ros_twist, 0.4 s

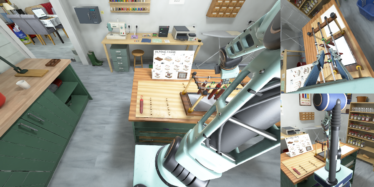R 457 -372 329, 30 -57 -77, -92 6 -40, 23. Base. Camera -3 137 718, 65 2 -76, 3 -100 0

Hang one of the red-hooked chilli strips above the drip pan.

twist: {linear: {x: -0.011, y: 0.048, z: -0.021}, angular: {x: 0.00, y: 0.00, z: 0.00}}
gripper: {position: 0.014}
cmd_vel: {linear: {x: 0.000, y: 0.000}, angular: {z: 0.000}}
